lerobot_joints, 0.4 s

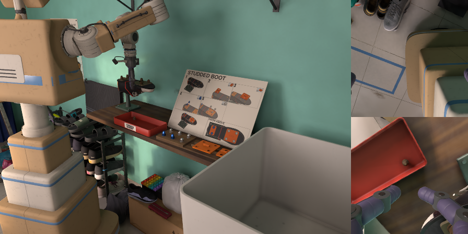R joints 127 48 -120 127 -74 16 134, 325 -310 938, 2 1 -100, 85 52 2, 20, tips 0 -19 146, 0 18 147. L joints 3 16 -35 120 34 -115 94, 272 218 727, 0 0 -100, 0 -100 0, 126, tips 0 75 146, 0 -74 147. Torso joints 460. Base. Camera -911 -860 1269, 91 24 -35, 25 -97 0
{"right_j1.pos": 127.0, "right_j2.pos": 48.3, "right_j3.pos": -119.6, "right_j4.pos": 127.2, "right_j5.pos": -73.6, "right_j6.pos": 15.8, "right_j7.pos": 133.8, "right_grip.pos": 16, "right_thumb_x.pos": 0.0, "right_thumb_y.pos": -18.8, "right_thumb_z.pos": 146.3, "right_index_x.pos": 0.0, "right_index_y.pos": 18.0, "right_index_z.pos": 146.9, "left_j1.pos": 2.5, "left_j2.pos": 16.0, "left_j3.pos": -34.6, "left_j4.pos": 119.7, "left_j5.pos": 33.7, "left_j6.pos": -114.9, "left_j7.pos": 94.3, "left_grip.pos": 100, "left_thumb_x.pos": 0.0, "left_thumb_y.pos": 74.6, "left_thumb_z.pos": 146.0, "left_index_x.pos": 0.0, "left_index_y.pos": -74.1, "left_index_z.pos": 146.5, "t1.pos": 460.4, "forward.pos": 0.0, "left.pos": 0.0, "turn_left.pos": 0.0}

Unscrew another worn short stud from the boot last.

{"right_j1.pos": 129.2, "right_j2.pos": 38.6, "right_j3.pos": -125.0, "right_j4.pos": 102.8, "right_j5.pos": -74.1, "right_j6.pos": 25.4, "right_j7.pos": 139.6, "right_grip.pos": 16, "right_thumb_x.pos": 0.0, "right_thumb_y.pos": -18.9, "right_thumb_z.pos": 146.3, "right_index_x.pos": 0.0, "right_index_y.pos": 18.2, "right_index_z.pos": 146.9, "left_j1.pos": 2.6, "left_j2.pos": 16.0, "left_j3.pos": -34.6, "left_j4.pos": 119.8, "left_j5.pos": 33.7, "left_j6.pos": -114.9, "left_j7.pos": 94.3, "left_grip.pos": 100, "left_thumb_x.pos": 0.0, "left_thumb_y.pos": 74.6, "left_thumb_z.pos": 146.0, "left_index_x.pos": 0.0, "left_index_y.pos": -74.1, "left_index_z.pos": 146.5, "t1.pos": 460.0, "forward.pos": 0.0, "left.pos": 0.0, "turn_left.pos": 0.0}
